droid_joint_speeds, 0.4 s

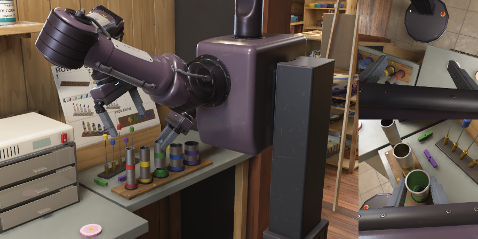R joints 89 67 -112 129 -28 -8 -102, 426 -81 127, 32 61 -72, 88 -47 0, 40. L joints 154 63 -130 133 -77 52 160, 297 199 302, -26 -27 -93, -8 96 -26, 110. Torso joints 809. Base. Camera -532 1008 654, 60 -75 -29, -78 -63 -1

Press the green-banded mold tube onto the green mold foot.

[0.00, -0.03, -0.13, -0.04, 0.12, -0.02, -0.07, 0.72, 0.00, 0.00, 0.00, 0.00, 0.00, 0.00, 0.00, 0.00, 0.001, 0.000, 0.000, 0.000]
